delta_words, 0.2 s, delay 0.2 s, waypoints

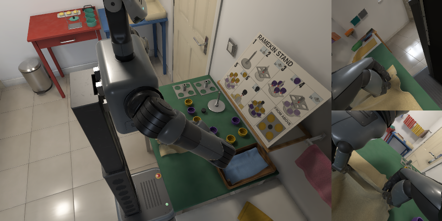R 120 1103 735, 1 100 1, -29 0 96, 0, tips 17 44 121, 24 57 124, 6 56 123, -13 52 121. L -28 1105 689, 0 100 -1, -28 1 96, 0, tips 17 -43 121, 24 -57 124, 6 -58 124, -13 -53 121. Base. Camera 1148, -1 77 64, 100 1 0

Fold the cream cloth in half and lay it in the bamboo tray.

R up 13 ccw 1t503521490i499485494m500495498r500500500 L up 12 ccw 1t504477489i499516493m500508497r500501500 B500500500
